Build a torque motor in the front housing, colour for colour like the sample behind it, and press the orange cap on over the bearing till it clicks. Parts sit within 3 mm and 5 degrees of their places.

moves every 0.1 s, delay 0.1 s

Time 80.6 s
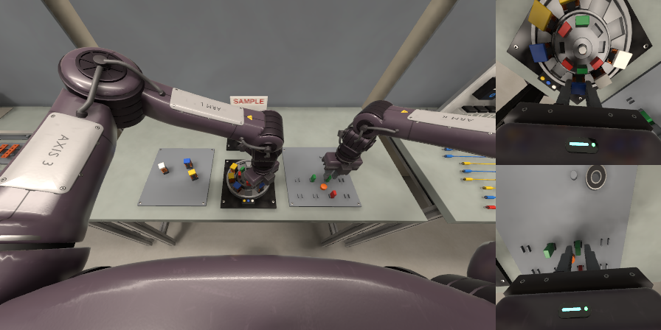C556 R577646334500600500600500499023e613542279 L508642321500600500577500564026e443538308 E500555

R499500499 L499502499
R499500499
hold
R499499499500500500477 L499500499500500500510
L499500499500500500507
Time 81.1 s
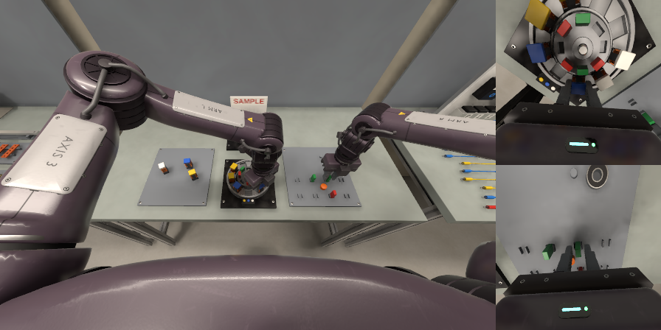C556 R577647334500600500600500500023e613543279 L508643321500600500577500564026e443539309 E500555

hold
hold
hold
L499500499
hold
hold
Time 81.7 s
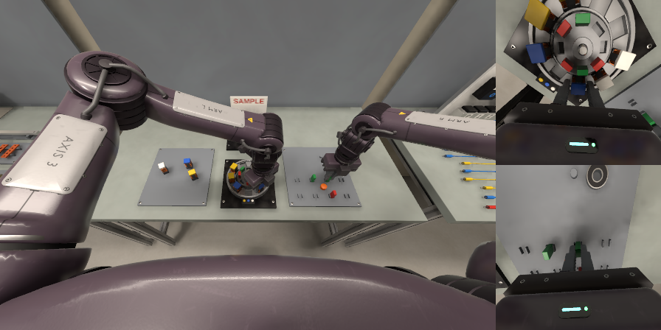C556 R577647334500600500600500500009e613543279 L508643321500600500577500564033e443539308 E500555

R499498499 L499498499
R498492499 L499493499
R497484499 L498486499
R492476499500497500500 L496478499
R484469500500494500500 L492473500500500500507
R471468502500490500500 L477477504500502500500
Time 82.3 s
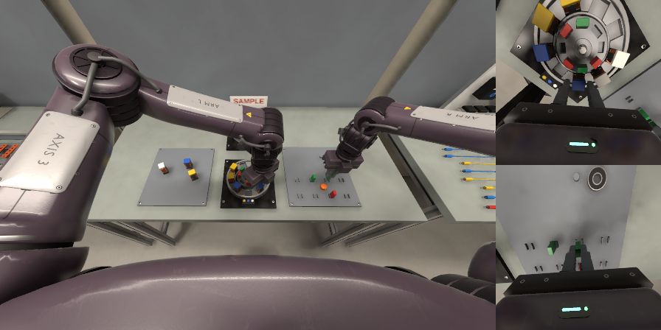C556 R576641334500600500600500501009e613541278 L508638321500600500577500564033e441536308 E500555

R458471503500486500500 L461485508500504500500e469484495
R449479504500484500500 L453491510500505500500
R446488504500484500500 L451495510500505500500
R446495503500484500500 L452498510500505500500
R445497503500484500500 L453498510500505500500
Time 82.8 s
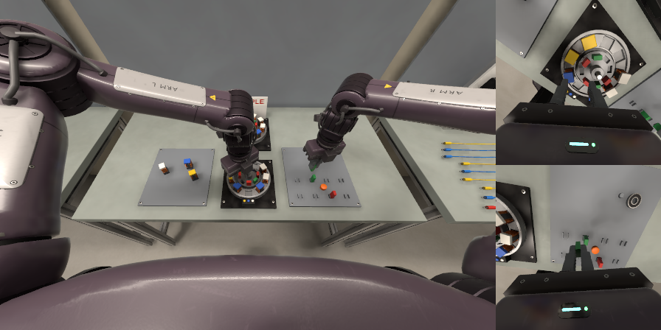C556 R551628336500600500596500530009e601534291 L486630326500600500582500557040e420528303 E500555

R446499503500484500500e459495528 L453499509500505501500
R445500504500484500500 L453500510500505500500
R445500504500484500500 L453501510500505500500
R446501503500484501500 L453502510500505500500e474498485
R449503504501484501500 L455504509500504500500e477501486
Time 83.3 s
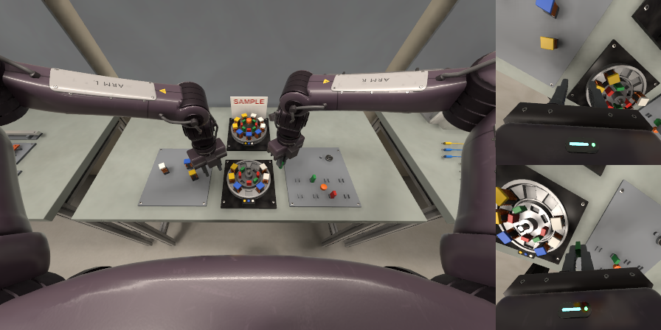C556 R521629338501600499582500557009e578533304 L461631332500600500587500549040e403527295 E500555

R455506503501486500500 L460506508500504501500e478511489
R469513501500491500500 L468509506501503501500
R485518500500496501500 L478511504501502500500
R497516500 L489510502
R502510500 L497507501500501501500
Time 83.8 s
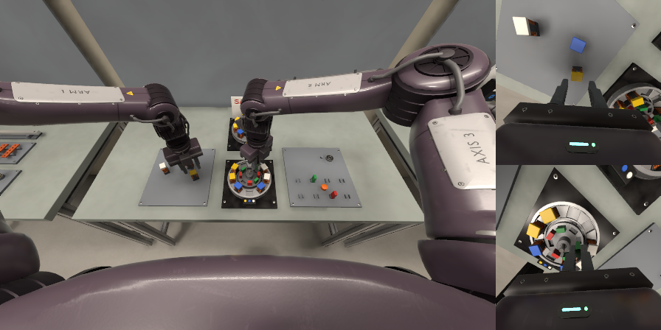C556 R504635340501600499570500571009e565537308 L443636336501600501590499544040e395532290 E500555

R502504498
R501501498
hold
hold
hold
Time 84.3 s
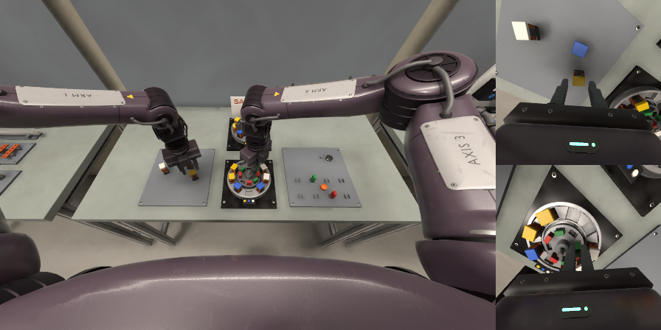C556 R504637340500600500571500571009e564538308 L442637336500600500590500543040e395532290 E500555

hold
R502499499 L502499499
R503499499 L503499499
R503499499
hold
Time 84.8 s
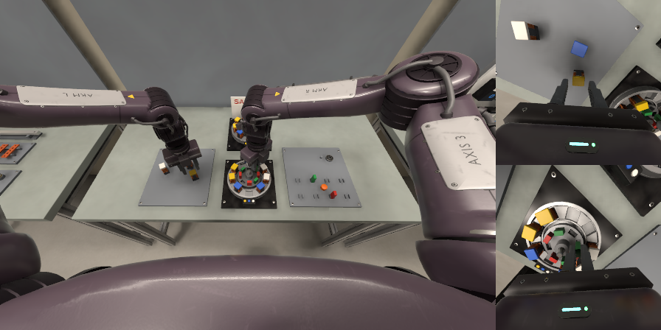C556 R504637340500600500571500571009e565538308 L443637336500600500590500543040e395532291 E500555

L501500498
hold
R501500499
R501501499500499500500 L501502499
R500503499500498500500 L501506499
